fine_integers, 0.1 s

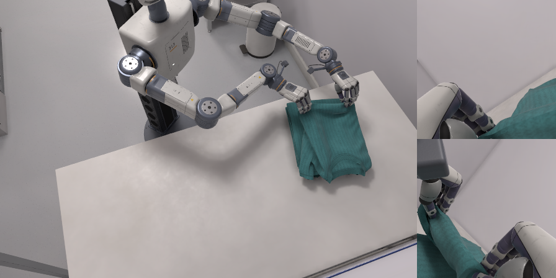R 694 118 149, 63 -3 -78, 77 -4 63, 0, tips 19 39 124, 17 56 127, 4 51 126, -13 47 121, -28 49 109. L 827 223 149, 54 -33 -77, -66 40 -63, 3, tips 15 -33 125, 21 -51 126, 4 -50 127, -13 -48 122, -28 -49 109. Base. Camera 810 -722 1333, -29 37 -89, 83 56 -4
69390,11849,14918,18706,17719,6330,0,1936,3853,12411,1709,5554,12670,362,5059,12606,-1266,4701,12147,-2794,4919,10919,82670,22274,14932,-13178,23367,-8316,258,1474,-3295,12516,2078,-5116,12588,352,-4989,12738,-1267,-4822,12208,-2759,-4871,10949,0,0,0

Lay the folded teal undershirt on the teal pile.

68567,12866,13910,18785,17677,6184,0,1773,6297,11245,1931,3557,11882,461,4216,12103,-1253,4724,12110,-2784,4974,10917,81986,23313,13923,-13107,23497,-8231,0,1770,-6285,11327,1982,-3545,11875,483,-3913,12153,-1230,-4731,12123,-2709,-4949,10936,-1,1,2
